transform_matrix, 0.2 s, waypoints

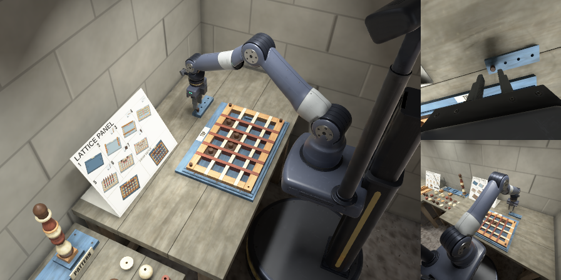R 655 -112 77, 0 0 -100, -1 -100 0, 32. Base. Camera 36 1026 1227, 30 -61 -73, -90 -43 -1
matrix: 1.000 -0.008 -0.002 0.655 -0.008 -1.000 -0.001 -0.112 -0.002 0.001 -1.000 0.077; gripper: 0.032
base: 0.000 0.000 0.000

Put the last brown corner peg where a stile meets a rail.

matrix: 1.000 -0.008 0.000 0.658 -0.008 -1.000 -0.005 -0.119 0.000 0.005 -1.000 0.066
